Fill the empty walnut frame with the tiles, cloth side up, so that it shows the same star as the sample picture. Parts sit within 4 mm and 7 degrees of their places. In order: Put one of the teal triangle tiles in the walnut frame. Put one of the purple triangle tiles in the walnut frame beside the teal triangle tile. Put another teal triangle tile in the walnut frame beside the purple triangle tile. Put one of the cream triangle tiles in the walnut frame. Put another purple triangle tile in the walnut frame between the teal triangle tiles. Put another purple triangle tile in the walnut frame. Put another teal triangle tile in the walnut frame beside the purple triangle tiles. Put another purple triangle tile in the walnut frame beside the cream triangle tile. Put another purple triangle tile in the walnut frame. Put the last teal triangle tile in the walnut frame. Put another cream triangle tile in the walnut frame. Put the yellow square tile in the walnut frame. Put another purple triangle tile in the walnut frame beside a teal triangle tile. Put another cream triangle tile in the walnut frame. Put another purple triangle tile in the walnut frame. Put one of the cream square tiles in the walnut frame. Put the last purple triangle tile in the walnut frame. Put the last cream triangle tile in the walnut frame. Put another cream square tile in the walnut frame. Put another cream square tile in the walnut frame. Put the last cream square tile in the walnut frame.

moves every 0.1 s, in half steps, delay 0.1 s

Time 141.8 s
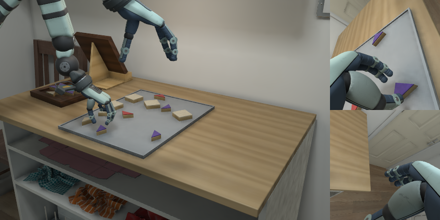C523 R489547419500600500596500528081t513490603i518589604m503590605r489590602e426502360 L447618497500600499400500509030t512482604i520440605m505440605r492466556e411502500

L499500504
hold
L498498501
hold
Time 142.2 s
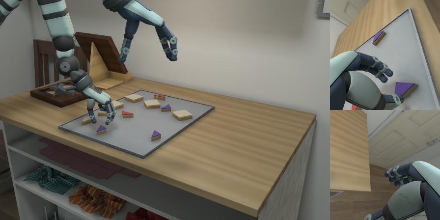C523 R489547419500600500596500528081t513490603i518589604m503590605r489590602e426502360 L447619498500600499400500509030t512482604i520440605m505440605r492466556e412502500

L498504501
L498516501e513514514
L498522501e518520524
L498522501e518520526
L499518502t500498500e513518518
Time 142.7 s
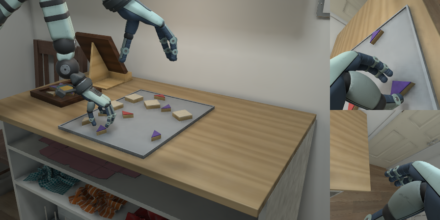C523 R489547418500600500596500528081t513490603i518589604m503590605r489590602e426502360 L447621498500600499400500509030t512482604i520440605m505440605r492466556e414504503

L498512501t501494499i500502500m500502499r500500498e510514509
L498506499t500499500i500501500m500501500r500500499e507508504
L498502499t500498500m500501500e504504501
Lt500501500r500500501e502504501
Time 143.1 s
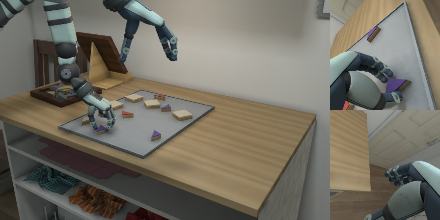C523 R489547419500600500596500528081t513490603i518589604m503590605r489590602e426502360 L447624498500600499400500509025t513479604i520441605m505441605r492466555e416507505

Lt500499500i500501500m500501500
Lt500496500i500505500m500504500
Lt500493500i500508500m500508500
Lt500496500i500504500m500505500
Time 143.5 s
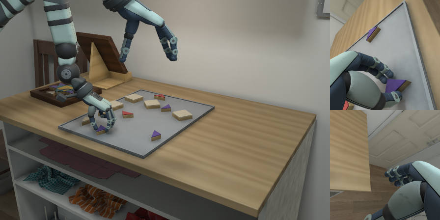C523 R489547419500600500596500528081t513490603i518589604m503590605r489590602e426502360 L447624498500600499400500509022t513477604i520444605m505443605r492466556e416507505

Lt500501500i500503500m500502500
Lt500496499i499501499r500500499
L498498501t500494498m500501499r500500497
L498492501t500493498i499502499m500502499
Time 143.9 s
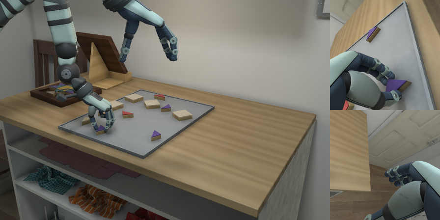C523 R489547419500600500596500528081t513490603i518589604m503590605r489590602e426502360 L447624498500600499400500509019t513477605i520446605m505446605r492466556e416507505

L498482501
L498472501t500495499m500503499r500500498
L496464505r500500498
L499464527501506498500r500500498
